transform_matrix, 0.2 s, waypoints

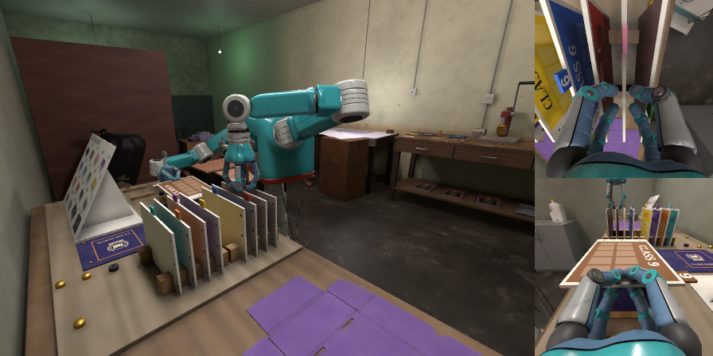R 465 108 97, -34 94 -6, 68 20 -70, 4, tips 0 -8 122, 8 0 123, 0 9 123, -9 0 123. L 292 489 172, 0 0 -100, -41 -91 0, 24, tips 0 18 123, 19 0 123, 0 -19 123, -19 0 124. Base. Camera 452 1148 410, -32 -90 -30, -94 34 -1
right matrix: 0.646 0.682 -0.343 0.465 0.283 0.204 0.937 0.108 0.709 -0.702 -0.061 0.097; gripper: 0.004; thumb: 0.000 -0.008 0.122; index: 0.008 0.000 0.123; middle: 0.000 0.009 0.123; ring: -0.009 0.000 0.123
left matrix: 0.912 -0.410 -0.001 0.292 -0.410 -0.912 -0.001 0.489 0.000 0.001 -1.000 0.172; gripper: 0.024; thumb: 0.000 0.018 0.123; index: 0.019 0.000 0.123; middle: 0.000 -0.019 0.123; ring: -0.019 0.000 0.124
base: 0.000 0.000 0.000

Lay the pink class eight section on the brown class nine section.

right matrix: 0.647 0.681 -0.343 0.459 0.280 0.207 0.938 0.124 0.710 -0.702 -0.057 0.096; gripper: 0.000; thumb: 0.000 0.015 0.105; index: -0.025 0.001 0.093; middle: 0.000 -0.025 0.093; ring: 0.024 0.000 0.094
left matrix: 0.912 -0.410 0.000 0.292 -0.410 -0.912 0.000 0.489 0.000 0.001 -1.000 0.160; gripper: 0.017; thumb: 0.000 0.014 0.123; index: 0.014 0.000 0.123; middle: 0.000 -0.015 0.124; ring: -0.014 0.000 0.124
